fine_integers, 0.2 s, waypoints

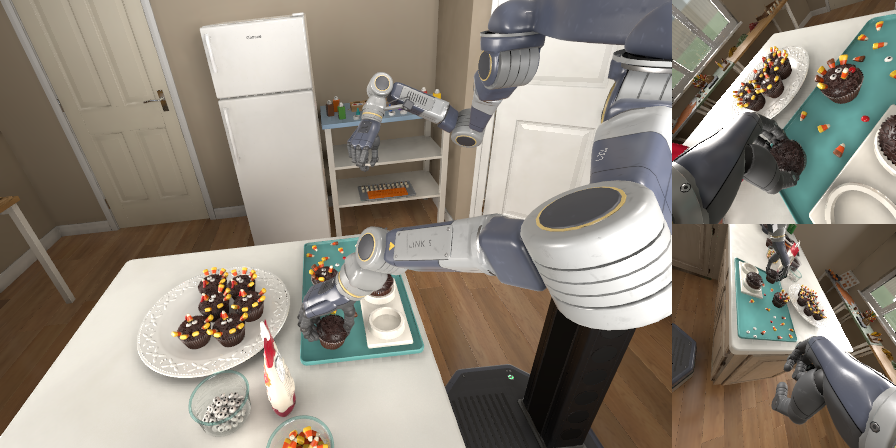R 389 -348 148, 0 0 -100, 58 81 0, 9, tips 17 30 106, 18 64 107, 6 44 74, -10 40 66, -21 39 60. L 532 142 38, 0 0 -100, -94 35 0, 40, tips 15 -17 124, 21 -72 125, 4 -73 125, -13 -68 122, -28 -70 110. Base. Camera 495 651 575, 1 -86 -52, -99 5 -10
38857,-34767,14832,-9580,-29903,12,858,1739,3014,10616,1778,6383,10730,629,4360,7430,-963,4047,6610,-2125,3920,5981,53157,14229,3764,17908,-25791,14,4045,1506,-1732,12440,2114,-7212,12517,418,-7341,12495,-1275,-6834,12189,-2805,-6998,10957,0,0,0

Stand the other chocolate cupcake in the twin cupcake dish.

38851,-34759,14838,-9579,-29901,4,869,1745,3005,10617,1723,6370,10750,625,4359,7468,-968,4069,6607,-2090,3922,6017,53167,14226,3807,17906,-25791,22,2466,1518,-2194,12404,2114,-6817,12517,418,-7145,12496,-1272,-6730,12181,-2705,-6849,10957,9,-7,-1
